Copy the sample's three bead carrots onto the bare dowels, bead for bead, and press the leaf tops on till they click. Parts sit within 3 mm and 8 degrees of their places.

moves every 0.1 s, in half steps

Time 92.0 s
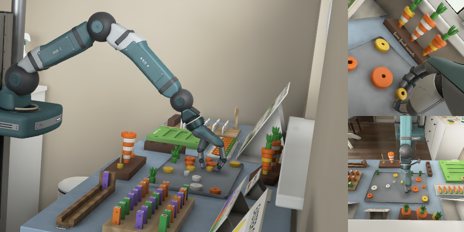C510 R541621713500600500598500478023t515528624i524566625m506565625e442517732

Rt500504500i500495500m500495500
Rt500504500i500495500m500496500
Rt500500499i500500499m500499500
Rt500505498i499499499m500499499
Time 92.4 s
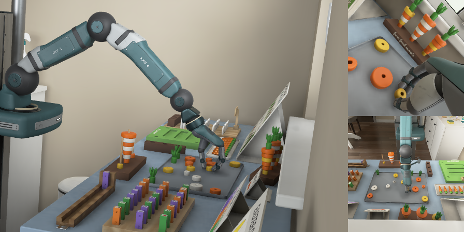C510 R541621713500600500598500478018t515529625i524563625m506562626e442517732

Rt501510497i499497499m500497498
Rt501513497i499495499m500495498
Ri499494499
Ri499493498m500494498
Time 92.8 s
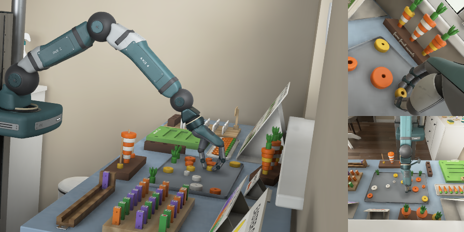C510 R541621713500600500598500478015t516532624i524563625m507562625e442517732

hold
hold
R489484500
R474468499
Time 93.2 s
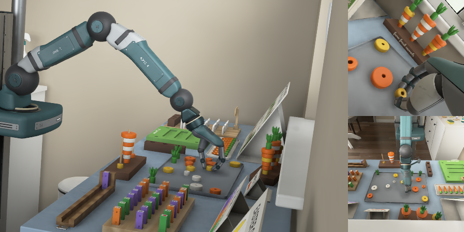C510 R540620713500600500598500478015t515532624i524563625m507562625e441516732

R446456499500502500500
R424456497500504500500
R409456497500504500500
R405458498501504502500
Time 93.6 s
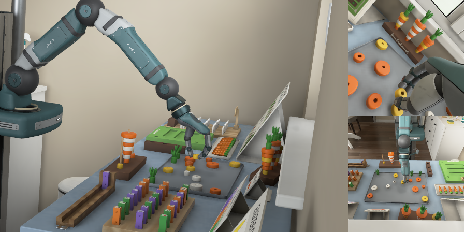C510 R526611713501600500597499476015t515532624i524563625m507562625e429504733

R405460498501504502500
R404460496501506502500
R402460497501506502500
R402460497501506502500
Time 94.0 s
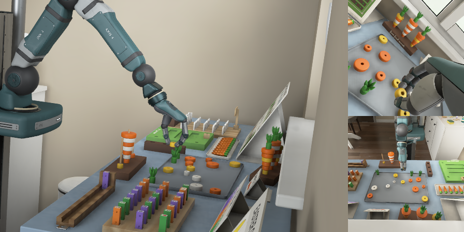C510 R506603713501600500596499472015t515532624i524563625m507562625e413493736

R404460496501506502500
R404462496501506502500
R404466496501508502500
R409472497501508502500
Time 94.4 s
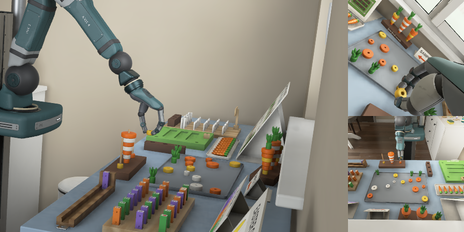C510 R486595713501600500595499468015t515532624i524563625m507562625e393486740

R429488495
R455504496499504503500
R481508496
R493504498
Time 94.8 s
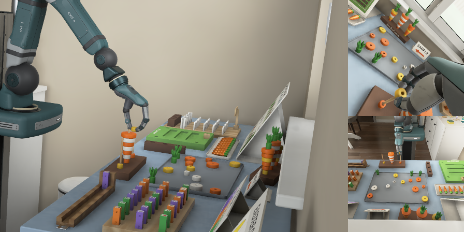C510 R476594713501600500594499465015t515532624i524563625m507562625e385484743

R499500498501500502500
R499500498
hold
hold
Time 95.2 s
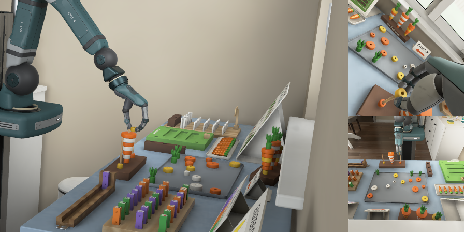C510 R476594713500600500594500465015t515532624i524563625m507562625e385484743

R502502499
R504504499
R502506499
R499506498
